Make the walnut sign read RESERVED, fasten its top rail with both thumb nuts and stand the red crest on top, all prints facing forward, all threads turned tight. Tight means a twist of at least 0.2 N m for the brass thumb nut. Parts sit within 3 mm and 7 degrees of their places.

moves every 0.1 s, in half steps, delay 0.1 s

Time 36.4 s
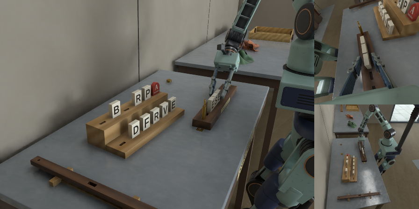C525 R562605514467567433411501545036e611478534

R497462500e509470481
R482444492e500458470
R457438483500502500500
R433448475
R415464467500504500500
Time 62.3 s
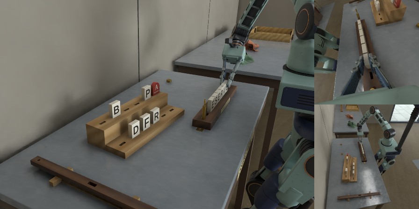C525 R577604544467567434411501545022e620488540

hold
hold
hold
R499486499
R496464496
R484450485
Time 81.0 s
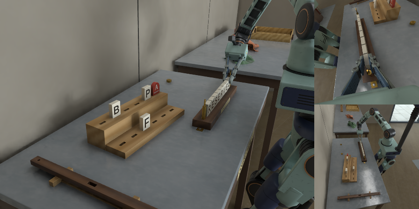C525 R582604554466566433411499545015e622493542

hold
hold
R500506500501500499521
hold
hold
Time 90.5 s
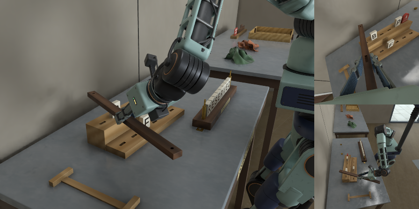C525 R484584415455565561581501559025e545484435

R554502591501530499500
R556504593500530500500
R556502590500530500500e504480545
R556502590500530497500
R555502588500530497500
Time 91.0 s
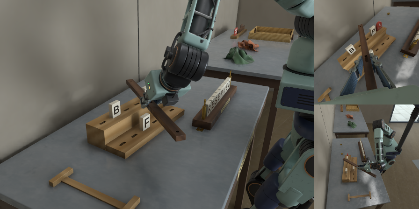C525 R499585440473565571594501535025e546477446

R555500588500530500500
R556500590500528500500
R555500588501528499500e511484547
R555502588501530499500e509486548
R552500586500528500500e512484546
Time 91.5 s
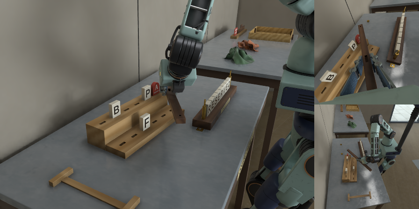C525 R515585465494565576600500508025e550471458

R556500590500528500500
R555500588501528499500
R555500586501528499500
R553500587500528500500
R555500588500528500500
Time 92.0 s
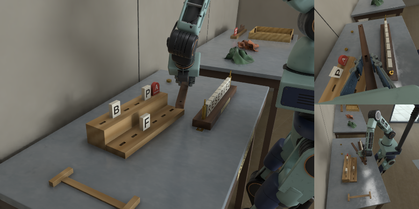C525 R529585489514565575598500481025e554466470

R555500586501526499500
R549500580501522499500e522494545
R544500571500518500500e522494542
R543502567500512500500e521492535
R535504555500506500500
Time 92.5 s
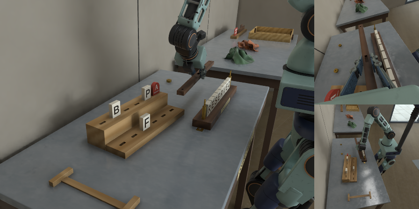C525 R543586512531565569591500459025e561464483

R528508545
R519514532501502499500
R511518520
R505512509
hold
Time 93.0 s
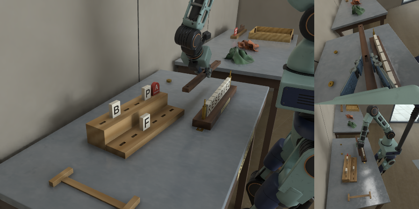C525 R550589524534564568590499456025e562464488

hold
hold
hold
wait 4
R517502492
R535504482
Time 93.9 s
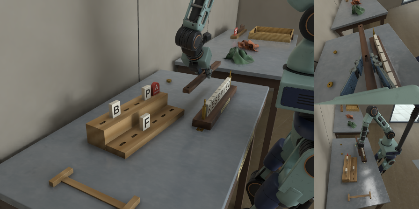C525 R550589524534564569590499456025e562465488

R543506476
R546506476500500500500
R540506479
R536506480499500501500
R526508487
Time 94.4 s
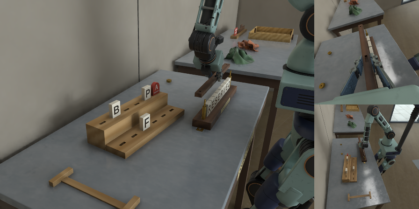C525 R561591518533564569590500457025e563463485

R517512492
R507512496
R500508497
R499506499
R500508500
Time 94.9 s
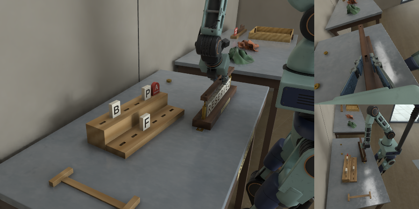C525 R565593516533565569590500456026e561464485

R500514500
R500518500
R500518500
R500516500
R500510500
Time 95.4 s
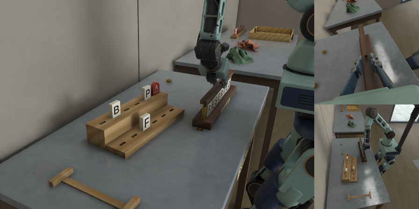C525 R565597516533565569590500456026e558467486

R500504500
hold
hold
R500504500
R500510500
R500512500
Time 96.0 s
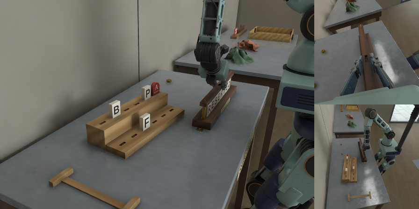C525 R565599516533565568590500456026e557469486

R500510500e493512507
Re497510508
R500508500499500501500
hold
hold
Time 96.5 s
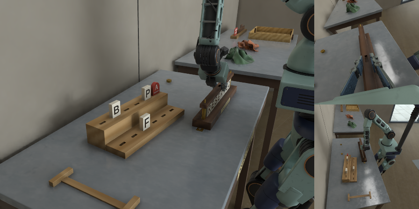C525 R565600516533564569590500456026e555471487

R500508500499500501518
hold
hold
hold
hold
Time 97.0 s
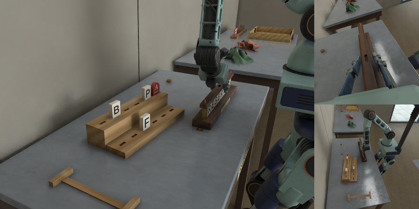C525 R565601516533564569590501456044e555472487

hold
R499488499500500500506
R500464500
R494446511496506501500
R483442529491514505500
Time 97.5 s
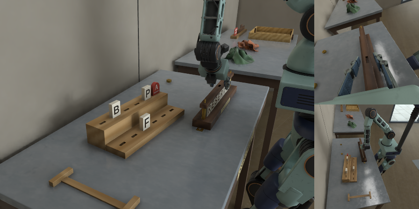C525 R565596516533565569590500456050e558468486

R470456550486522508500
R459476571483530511500
R451494583480534513500
R447502587480536516500
R447504587482536519500e520526569
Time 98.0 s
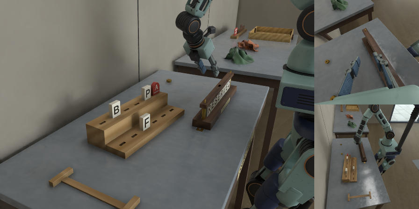C525 R554588533541578547575500434050e573459495

R449506586484534521500e517534569
R449506583485534522500e515538563
R447504584488534522500
R447504584489534524500
R446506586489534524500
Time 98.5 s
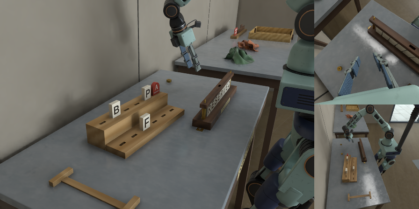C525 R539589557536591520549500413050e577469513

R446506586491534525500
R444504584493534525500
R446510583496534525500
R446520580498534527500
R450534573499534525500
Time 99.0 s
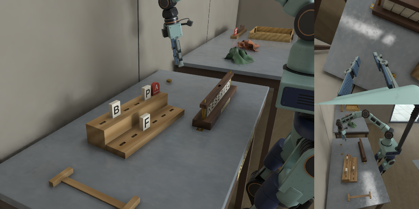C525 R524591580518598502517499401050e576487527

R461550558500530524500
R472560540502524520500
R484562523502516514500
R490558510502510509500
R494548503
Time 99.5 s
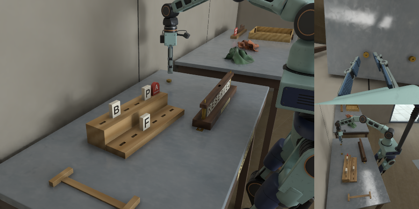C525 R516605592501600499494499400050e575506535

R497532500
R500514500
hold
hold
hold
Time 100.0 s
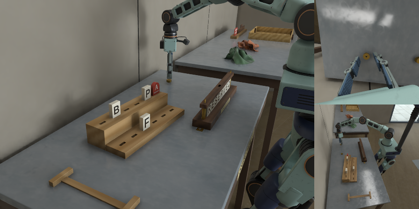C525 R516611592500600500493500400050e575510535

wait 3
R496520501500500500492
R494536503
R494540503
R497530503501500501460
R499518501501500501460
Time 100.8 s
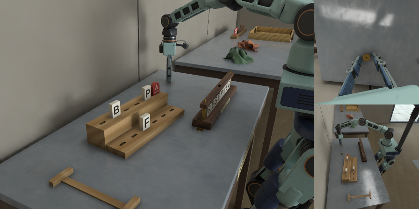C525 R515616593500600499493499400042e573515535

R499504501503500500464
hold
R500500500500500500500
R506484497
R513464493500494500500e520460506
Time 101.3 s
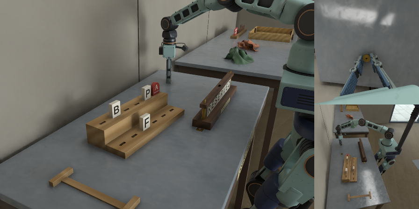C525 R515618593500600500493500400025e573516535

R529448487500482500500
R549446476499468499500
R569450466497454500500
R582458457497442500500
R589466455499438499500
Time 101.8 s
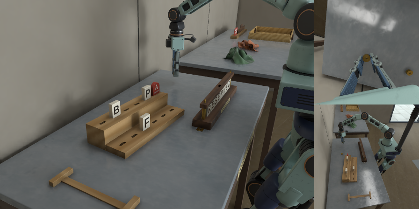C525 R525606588499600501516501401025e585496536

R591470454497440497500
R591472451496440498500e584440488
R592472453496438498500e587446485
R591472454499438499500e583450478
R591472454499438499500
